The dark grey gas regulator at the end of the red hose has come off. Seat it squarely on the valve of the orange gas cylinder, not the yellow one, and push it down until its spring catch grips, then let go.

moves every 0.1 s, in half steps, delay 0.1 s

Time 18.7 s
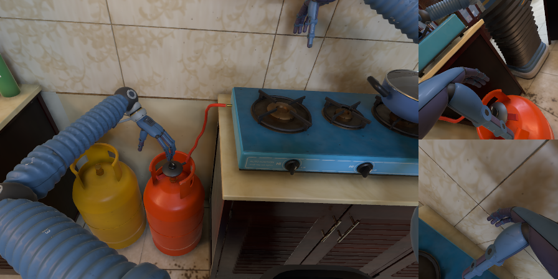C542 R582566454500600500500500600116t515473639i523611642m506611642r489611637e679563370 L453672413505599485408510537116t515527639i523389642m506389643r489389638e395619316

hold
hold
hold
hold
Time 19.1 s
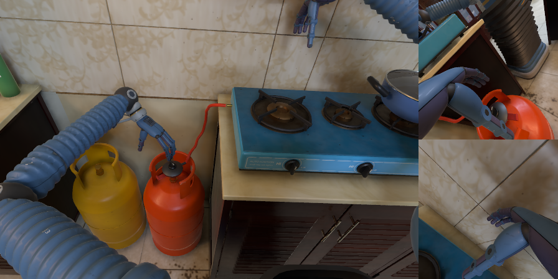C542 R582565454500600500500500600116t515473639i523611642m506611642r489611637e679563370 L453672413505599485408510537116t515527639i523389642m506389643r489388638e395619316

done
